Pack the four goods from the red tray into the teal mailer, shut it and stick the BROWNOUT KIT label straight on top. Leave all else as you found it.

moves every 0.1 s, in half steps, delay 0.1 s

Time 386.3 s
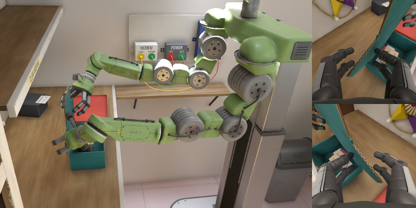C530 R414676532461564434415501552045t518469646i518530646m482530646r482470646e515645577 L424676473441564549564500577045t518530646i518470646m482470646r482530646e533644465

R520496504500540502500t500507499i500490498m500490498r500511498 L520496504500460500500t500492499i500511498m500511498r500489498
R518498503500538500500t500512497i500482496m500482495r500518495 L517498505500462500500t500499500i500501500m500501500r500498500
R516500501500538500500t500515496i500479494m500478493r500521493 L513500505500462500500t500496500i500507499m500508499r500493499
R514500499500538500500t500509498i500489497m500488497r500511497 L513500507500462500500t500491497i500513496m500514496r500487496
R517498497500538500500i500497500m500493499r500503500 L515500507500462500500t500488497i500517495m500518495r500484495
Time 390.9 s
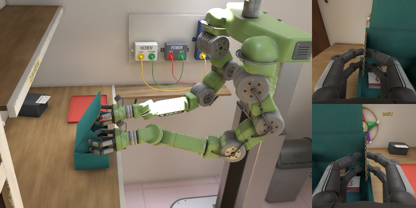C530 R437682529402509484483500599009t519488643i518513644m482513644r482492642e565674577 L444682482402509484484498599000t518509643i518494642m482492644r482505641e582679483

R567492511i500495497
R579486511500500498500t499496503i500504502m500505502r500493504
R571468503503496486500i500502502m500502502r500495504 Lr500484490
R552448492507494475500t500502500i500495499m500494499r500503500 Lm500507498
R539436485508492469500t500511496i500484494m500483494r500515494
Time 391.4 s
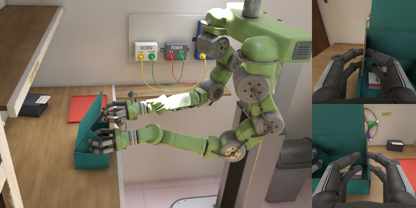C530 R453678531403515482482500598014t518485646i518515645m482516646r482487646e577671585 L444682483402509484484498599000t518509643i518494642m482492644r482506641e582680483

R536436482508490467500t500514494i500480491m500480491r500520490 Lr500483490
R532434482506488467500t500495502i500507503m500506503r500492503 Lt500499500
R530436479507488465500i500511505
R522434472509490465500
R513434466511490465500 Lm500506498
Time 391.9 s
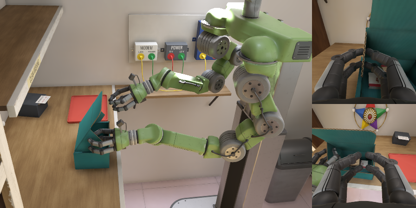C530 R462662526414545476473500596010t518486646i518512645m482513646r482488646e576659585 L444682483402509484484498599000t518509644i518494642m482492644r482506641e582680483

R502432460511490465500
R490434453511492465500e375496407 Le500498500
R479442451510500469500e379472406
R468452453509508473500e396452415
R466468463506518481500e425452433
